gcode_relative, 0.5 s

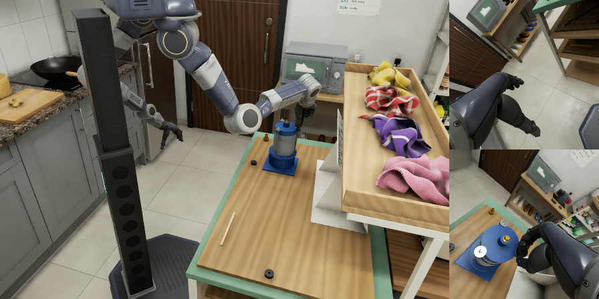R 594 -165 1032, 0 0 -100, 68 73 0, 20, tips 14 29 124, 23 64 125, 6 64 125, -10 43 56, -22 42 51. L 191 289 797, 0 0 -100, -96 -29 0, 96, tips 15 12 123, 21 -106 124, 4 -106 125, -13 -107 122, -28 -104 102. Base. Camera -230 -1092 1655, 39 75 -53, 89 -45 2

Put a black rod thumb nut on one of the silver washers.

T1 G91 G1 X0.0 Y0.0 Z0.0 A-0.1 B0.0 C-53.3 S4.6
T1 M100 (thumb) 0.7 1.2 -0.1
